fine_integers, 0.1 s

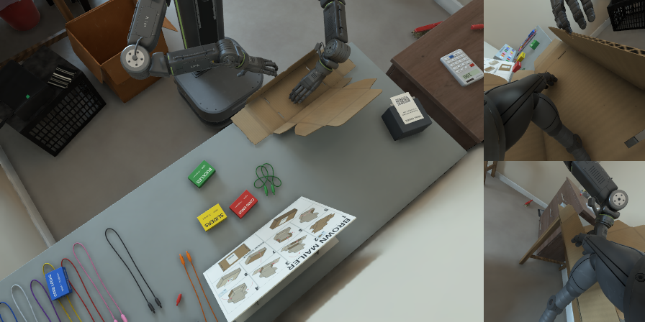R 422 -81 819, 6 11 -99, 47 88 12, 81, tips 12 -31 89, 18 110 90, 3 111 90, -22 106 91, -30 104 71. L 574 37 778, 0 -2 -100, -1 100 -2, 81, tips 14 32 89, 18 -110 90, 4 -110 91, -11 -111 87, -26 -105 69. Base. Camera 981 -598 1939, -26 21 -94, 60 80 1
42182,-8119,81877,7530,30079,1849,8060,1243,-3128,8915,1783,11015,8963,330,11105,9039,-2246,10590,9054,-2952,10450,7076,57355,3723,77768,-148,31377,-360,8060,1399,3155,8866,1764,-11029,8994,382,-11022,9063,-1067,-11100,8735,-2626,-10542,6919,0,0,0

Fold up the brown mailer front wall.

40163,-7939,81469,7572,29959,2584,8060,1227,-3146,8898,1795,10995,8996,349,11068,9133,-2097,10798,9000,-2595,10620,6933,57178,3783,76982,-192,31435,-228,8060,1810,2938,9129,1765,-11024,9000,581,-10498,9433,-1058,-11064,8719,-2633,-10545,6915,-16,0,-1
